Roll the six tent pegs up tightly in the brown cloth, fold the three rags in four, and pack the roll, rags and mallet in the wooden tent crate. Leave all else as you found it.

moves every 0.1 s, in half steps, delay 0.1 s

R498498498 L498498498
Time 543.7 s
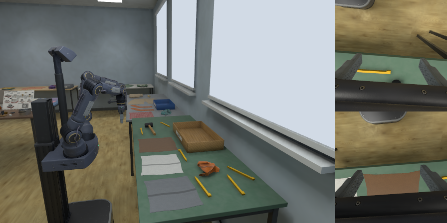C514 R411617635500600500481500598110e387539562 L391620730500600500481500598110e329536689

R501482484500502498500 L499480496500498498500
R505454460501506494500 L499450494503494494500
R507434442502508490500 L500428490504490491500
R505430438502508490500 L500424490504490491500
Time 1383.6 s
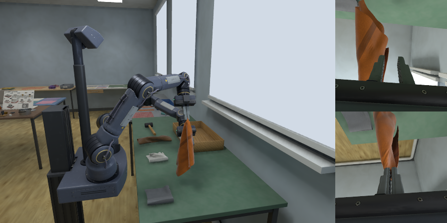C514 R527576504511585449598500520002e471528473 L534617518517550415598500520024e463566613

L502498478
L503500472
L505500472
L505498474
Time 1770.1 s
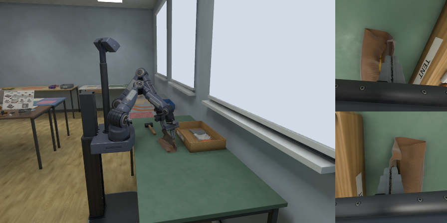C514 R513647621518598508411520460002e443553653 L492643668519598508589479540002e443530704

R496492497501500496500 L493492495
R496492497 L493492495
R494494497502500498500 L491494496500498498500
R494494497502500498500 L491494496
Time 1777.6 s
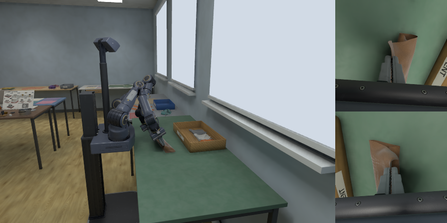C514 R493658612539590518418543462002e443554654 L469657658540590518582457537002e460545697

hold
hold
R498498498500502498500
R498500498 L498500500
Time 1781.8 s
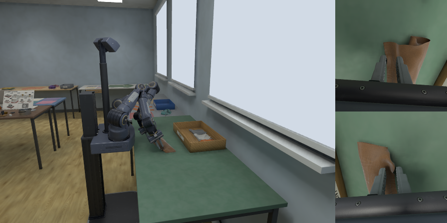C514 R488662610539590518418543463019e446559656 L465663657539590518582457537019e469560699

R517480497501496516517 L510480514486504508517
R521474496503496519500e519454461 L513474519484504509500
R520478493503496517523 L513476519484504509517
R520482491503496519500 L513478519484504509500
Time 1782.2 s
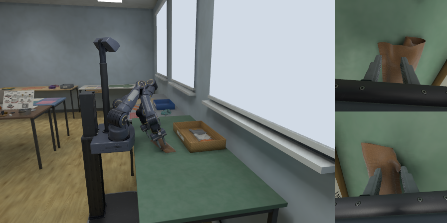C514 R492659610529594520414535462043e448552651 L468659660534594509585465539042e464555711

R522484492502496521511 L512484521482504509511
R526490489504496521500 L514490523480502511500
R526496489506498521511 L514496525480502511511
R526498489506498521500 L514498525480502511500
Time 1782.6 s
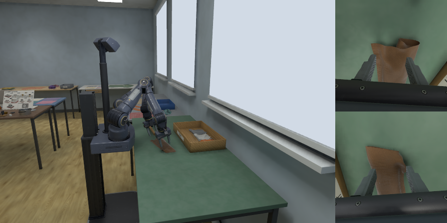C514 R498656608514596524411522460063e455549644 L471656665527596495588477541063e453551726

R525496486506498521511 L513496527480502511511
R525496486506498521500 L513496527480502511500
R525496488506498521511 L516496525478502508512e455520555
R526496489506498521500 L516496525478502508500
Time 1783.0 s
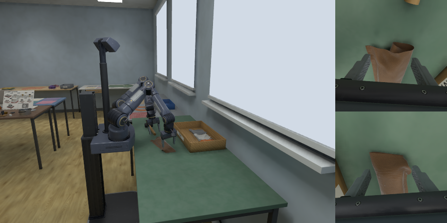C514 R504656605497596528409509460085e464551638 L474656670519596480590491542085e443551738

R525496488507498520500 L512496525480502509500
R514498490504498513500 L508498514487502506500
hold
L498498500
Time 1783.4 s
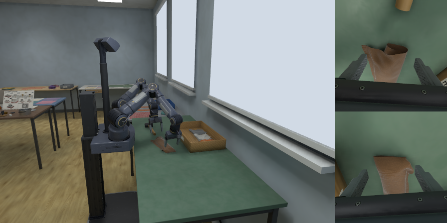C514 R508655604485594531409500458090e472555633 L477655675514594468591500541090e435556748

hold
hold
R485502503495500495488 L488506488508500501487
R468508508489500492476e467500537 L478510476514500503475
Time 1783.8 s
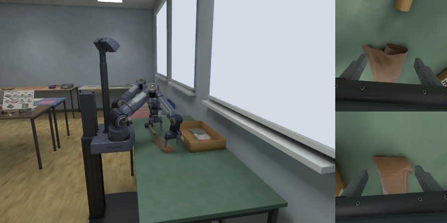C514 R508655604486594531409500459090e472555633 L477655675514594469591500541090e435557749

R461510511487500492500e459500545 L473512469518500503500
R461510511487502492464e458498541 L475512471517500505462
R464508510488502490500e456496539 L475512471517500505500
R462508509488500490479 L473512471518500503462
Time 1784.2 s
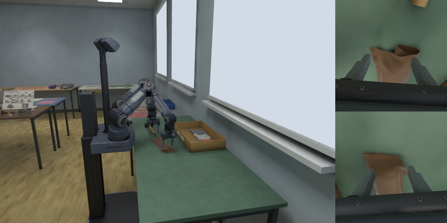C514 R500658606492597522409502459056e464555641 L472658669511598481591498541071e444554740

R462508509487500492500 L473512471518500503500
R461510511487500492493 L474512473518500503485
R467516512485500491500 L480520476515500505500
R474522511485500491500 L488526479513500504500
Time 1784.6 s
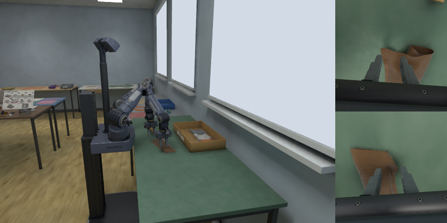C514 R492660609499599512409505459035e454554648 L466661663508599493591495541034e453553728

R482528511487500494500 L495534485513498506500
R488530510489500494500 L496534489511498506500
R493520507492502497500e482524521 L497520493508500503500
L498506498502500500497
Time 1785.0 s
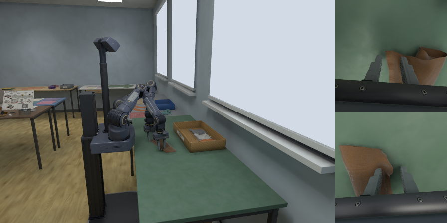C514 R489666611504600503409505459035e446558655 L465668660504600502591495541034e462559719

R498500500500500500500
hold
hold
hold
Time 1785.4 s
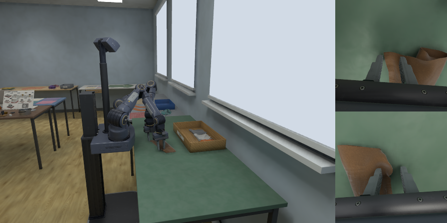C514 R489666611504600502409505459035e445560657 L465668660504600502591495541031e463559718

hold
R498500498500500498500
R498502498501500494500
R498504500503500492500
R498504500503500492500
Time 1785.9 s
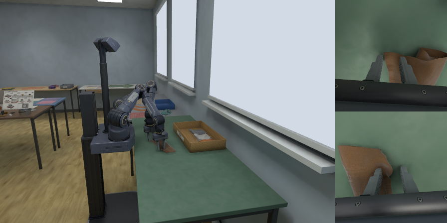C514 R489667611507600503409507459035e445560657 L465668660504600502591495541031e463559718

R498504498503500492500
R498504498503500492500
R498506500503500492500
R496506499503500492500
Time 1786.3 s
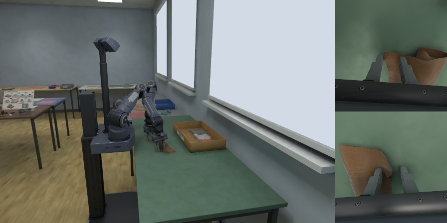C514 R489668611512599506410513459035e446560656 L465668660504600502591495541031e463559718

R496504499503500492500
R498504500503500492500
R498504500503500494500
hold
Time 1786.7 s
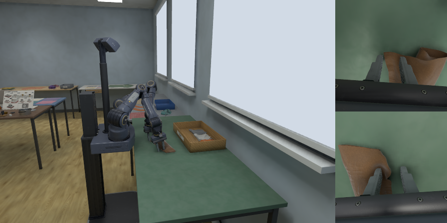C514 R488669611517598508410519460035e446560657 L465668660504600502591495541031e463559718

R500500498500500498500
hold
hold
hold
L498502498
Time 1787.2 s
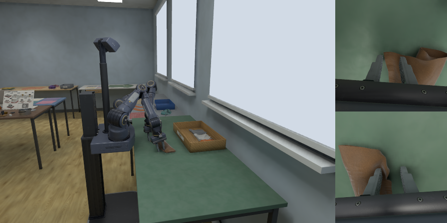C514 R489669611519598508411520460035e446561657 L465668660504600502591495541031e463559718

L498506498
L498508500
L500506500500500498500
L498504500
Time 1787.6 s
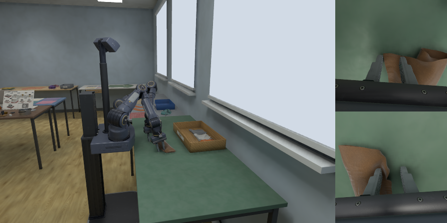C514 R489669611518598508411520460035e446561657 L465670660504600502591495541031e464560718

hold
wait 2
R498500500500500500492 L500500498500500500494
hold
hold
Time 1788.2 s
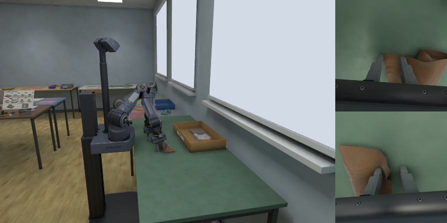C514 R489669611518598508411520460035e446561657 L465670660505600502591495541031e464561718

hold
R498498498500500500495 L498498500500500500496
R500498500 L500498500
R502498500500500500495 L502500500500500500494
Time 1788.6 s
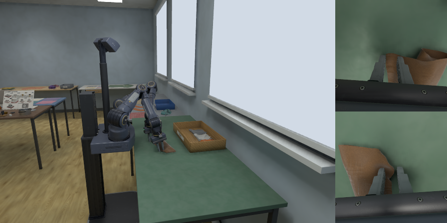C514 R489669611518598508411520460022e446561657 L466670660505600502591495541021e464561718

R502498500 L502500500
R504498501500500500495 L502500502500500500496
R504498503 L504500503
R504498503500500500496 L504498501500500500497
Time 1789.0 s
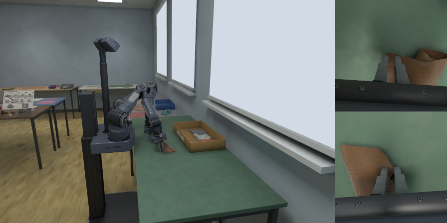C514 R489669612518598508411520460012e446560656 L466670660505600502591495541011e464561718

R502496500 L504498501
R502496500500500500497 L502500500500500500497
R504498501 L502500500
R504498501 L502498500
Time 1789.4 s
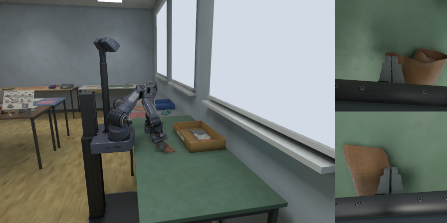C514 R490669612518598508411520460002e446560656 L467670661504600502591495541000e464561719

R504498501 L504498503
R504498503 L504500503
R504498503 L504500501
L504500501
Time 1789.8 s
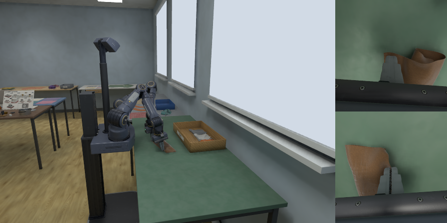C514 R492668613518598508411520460002e446560656 L468670661504600502591495541000e463561719

R500498500
hold
hold
R498500498500500498497
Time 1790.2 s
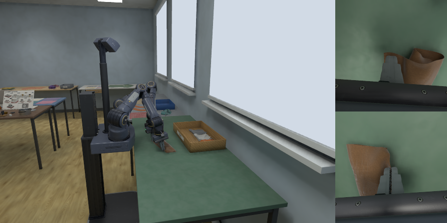C514 R492668613518598508411520460002e446559656 L469670662504600502591495541000e463561719

hold
hold
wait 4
L498492500e497500504
L498486500e495496505
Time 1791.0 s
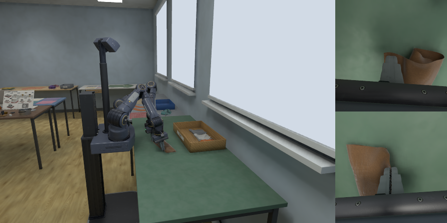C514 R492668613519598508411520460002e446560656 L469670662504600502591495541000e463561719

Le495494503
L498496498
hold
hold
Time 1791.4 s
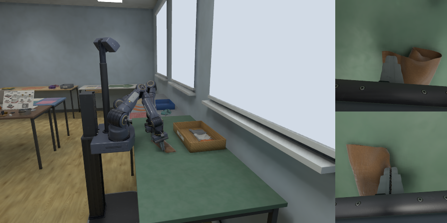C514 R492668613519598508411520460002e446560656 L469669662504600502591495541000e462560720

L496498497500500498509
L496498497500500498517
L495500495
L495500495500500500526
